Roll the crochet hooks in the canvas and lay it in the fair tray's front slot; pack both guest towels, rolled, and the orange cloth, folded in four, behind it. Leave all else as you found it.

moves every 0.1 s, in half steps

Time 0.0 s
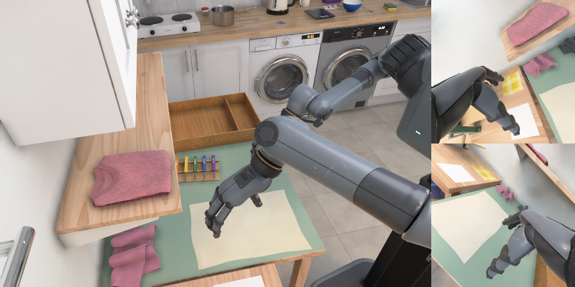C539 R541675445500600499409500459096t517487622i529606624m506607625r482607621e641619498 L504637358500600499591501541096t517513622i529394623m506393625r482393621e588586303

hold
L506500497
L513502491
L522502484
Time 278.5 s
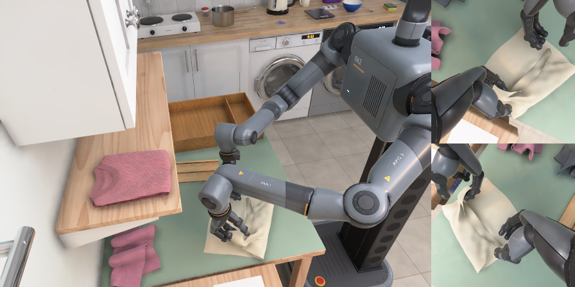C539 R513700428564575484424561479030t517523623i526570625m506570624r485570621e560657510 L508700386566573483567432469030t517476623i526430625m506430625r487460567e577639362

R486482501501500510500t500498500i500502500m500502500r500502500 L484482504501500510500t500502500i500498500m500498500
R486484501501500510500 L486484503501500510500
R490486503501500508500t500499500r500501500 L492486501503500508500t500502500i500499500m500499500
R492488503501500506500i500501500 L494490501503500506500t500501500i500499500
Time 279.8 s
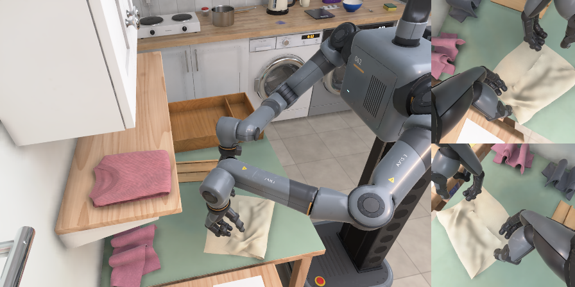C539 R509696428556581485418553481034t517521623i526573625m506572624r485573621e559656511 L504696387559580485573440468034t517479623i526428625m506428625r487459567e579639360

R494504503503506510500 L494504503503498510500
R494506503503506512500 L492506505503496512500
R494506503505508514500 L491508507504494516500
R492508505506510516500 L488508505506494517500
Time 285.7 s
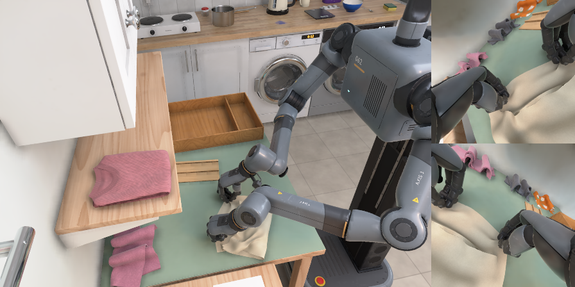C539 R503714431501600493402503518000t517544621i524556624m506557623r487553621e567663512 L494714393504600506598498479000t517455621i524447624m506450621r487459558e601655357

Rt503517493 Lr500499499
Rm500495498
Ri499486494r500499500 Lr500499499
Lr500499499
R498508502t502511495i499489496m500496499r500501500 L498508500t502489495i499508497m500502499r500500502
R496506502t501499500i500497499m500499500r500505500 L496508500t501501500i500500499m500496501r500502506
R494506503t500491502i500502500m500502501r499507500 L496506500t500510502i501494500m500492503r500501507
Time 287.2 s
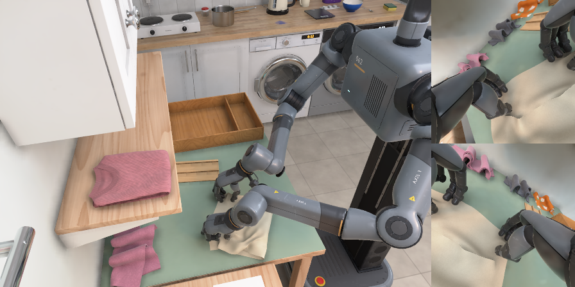C539 R500714432501600493402502518023t517528623i526569625m506567624r486566621e566662511 L492714394504600506598498479026t517475624i526430625m506433624r487459567e599655358

R492508503t500496500i501506500m500509502r500504500 L492508501t500500499i501493500m500489502
R494506501m500509502 L492508501t500501500m500490502
R492506501t500496500i500504500m500510502r500504500 L494506501t500503500i500495500m500490502
R492508503i500499500 L494506501i500498500
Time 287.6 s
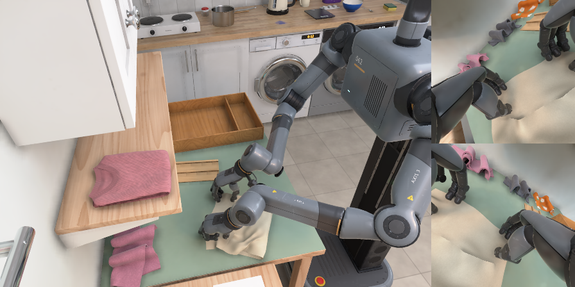C539 R499713432501600493402502518033t517524623i526575625m506573624r485570621e566662511 L491713394504600506598498479034t517476624i526424625m506427624r487459567e598654359

R492508503t500496500i500499500m500509501r500504500 L492508501t500504500i500501500m500490502
L492508501i500503500
R494506503 L494506501i500503500m500493502
R494506501
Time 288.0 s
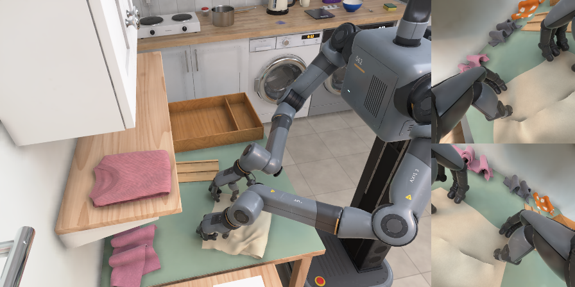C539 R498713432501600493402502518038t517521623i526573625m506577624r485573621e566661511 L489713394504600506598498479038t517479624i526426625m506424625r487459567e596654360

Rm500503502 L498508500m500496501
Rm500502502
R498508502498500500500 L498508500500500500500m500497502
R500508500501500506500m500501501 L500506500501500506500m500498502
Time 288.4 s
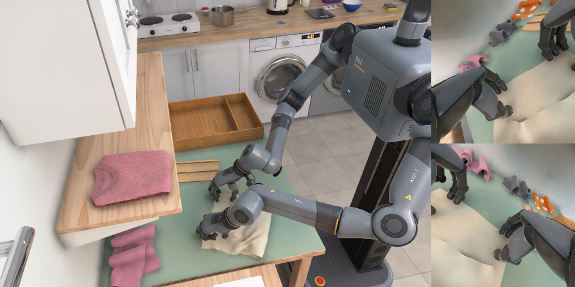C539 R498713432500600493402501518037t517521623i526573625m506576625r485573621e566661511 L489713394502600506598499479037t517479624i526427625m506424625r487459567e596654360

R502506500503500510500m500501501 L502506500503500510500m500498502
R500506500501500508500m500501501 L502508500503500508500m500498501
Rm500500501 L500506500m500499501
Rm500499501
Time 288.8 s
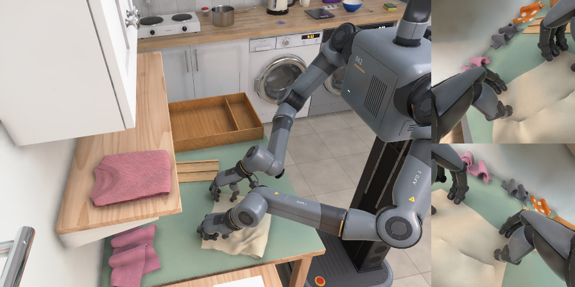C539 R498713432495600494402496518037t517521623i526573625m506576625r485573621e566662512 L489713394497600507598504479037t517479624i526427625m506424626r487459567e599656359

R498508502 Lm500501500
Rm500499500
Rm500499500 Lm500501500
L500508500m500502499
R500506502t500500501m500498500
hold
Rm500498499 Lm500501500
hold
Rm500500499
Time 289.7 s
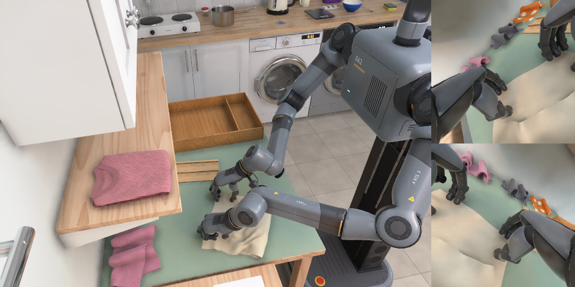C539 R498713432495600493402496518035t517521624i526573625m506572624r485573621e566662512 L489713394498600507598504479036t517480623i526427625m506427625r487459567e599656359

R500508500500500498500t500499500m500501500 L500508500500500498500
R498508500500500496500 L500508500500500496500
L500508500500500496500
R500508500
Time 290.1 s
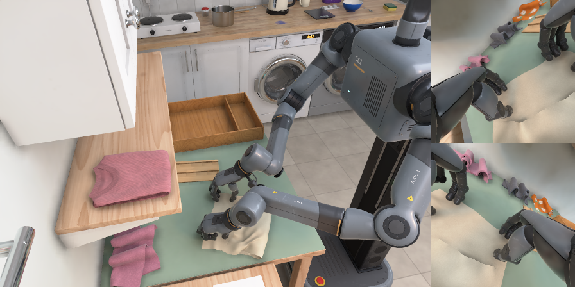C539 R498714432497600493402498518035t517521624i526573625m506573624r485573621e566662512 L489714394500600507598502479036t517480624i526427625m506427624r487459567e598655359

L500508500
hold
Rt500499500
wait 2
Rt500503500i500498500r500495500 L500510500t500497500i500502500m500501500
R498510502t501508498i500495499m500498499r501494500 Lt501489498i500505499m500505499r500500498
Rt501514497i499493498m500496499 Lt501482496i499509498m500508498r500500497
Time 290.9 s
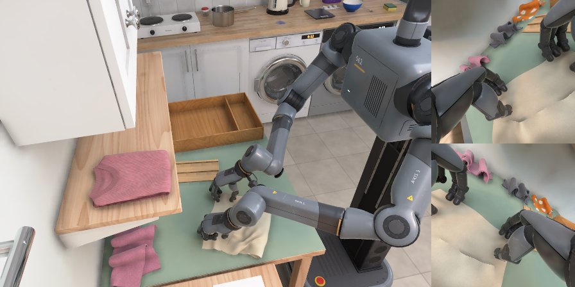C539 R498714432497600493402498518029t517525623i526570624m506572624r485568621e566662511 L489714394500600507598501479028t517475623i526430624m506430624r487459566e598655360

Rt501514497i500494499m500496499 Lt501482496i499508498m500508498r500500497
R498508500t501516496i499492498m500495499r500499500 Lt501486496i499508498m500507498r500500497
R500508500t501512497i499493499m500495500r500498500 L498506500t500495499i500504500m500504500r500500497
Rt500505499i500496500r500497500 L500508500t500502501i500501501m500501501r500500497
